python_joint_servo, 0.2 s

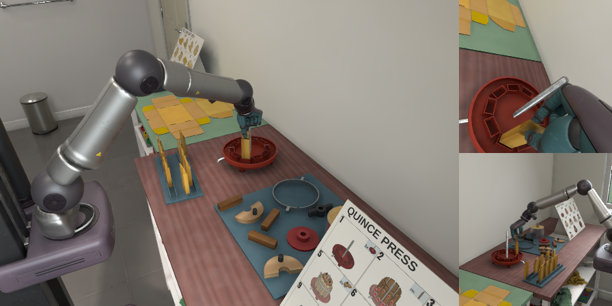R joints 7 43 29 77 9 35 -47, 652 201 152, 0 2 -100, 63 78 1, 0, tips 15 39 123, 16 57 124, 7 45 63, -10 42 56, -22 42 51. Torso joints 656. Base. Camera 222 -763 736, 30 79 -53, 92 -38 -5
arm.servo_j([0.123, 0.759, 0.500, 1.336, 0.157, 0.603, -0.825])
arm.gripper.move(0.000)
arm.move_thumb(0.015, 0.039, 0.123)
arm.move_index(0.016, 0.057, 0.124)
arm.move_middle(0.007, 0.045, 0.063)
arm.move_ring(-0.010, 0.042, 0.056)
arm.move_little(-0.022, 0.042, 0.051)
torso.move(0.656)
base.move(0.000, 0.000, 0.000)

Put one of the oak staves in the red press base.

arm.servo_j([0.125, 0.778, 0.502, 1.346, 0.156, 0.577, -0.836])
arm.move_thumb(0.016, 0.050, 0.119)
arm.move_index(0.018, 0.046, 0.120)
arm.move_middle(0.007, 0.044, 0.063)
arm.move_ring(-0.011, 0.042, 0.056)
